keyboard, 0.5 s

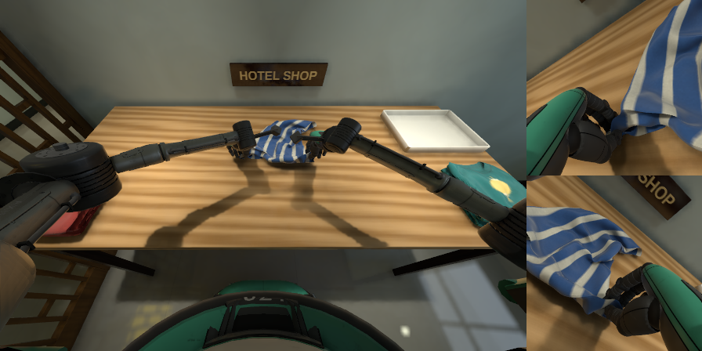R 170 456 425, 0 100 5, 3 -5 100, 0, tips 18 47 122, 26 57 126, 5 54 126, -13 49 122, -27 50 110. L -73 502 473, -1 100 3, 35 3 -94, 0, tips 16 -47 120, 21 -60 124, 4 -61 124, -12 -57 122, -28 -59 109. Base. Head 0 48. Camera 1326, 0 80 60, 100 0 0

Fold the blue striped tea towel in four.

L> a10 r29 s12 e6 thumb 0 -1 0 index 0 2 0 middle 0 1 0 little 0 1 0
